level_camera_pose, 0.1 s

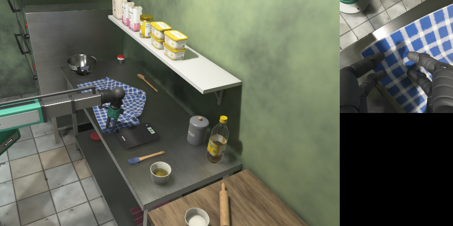R -256 1008 1323, -22 96 17, -3 -18 98, 38, tips 18 -27 147, 18 27 146, -18 27 146, -18 -27 146. Camera 1039, 5 56 83, 100 -9 0
R436752581478596517497482598038t500500500i500500500m500500500r500500500

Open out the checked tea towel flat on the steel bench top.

R437748584464589528500470595038
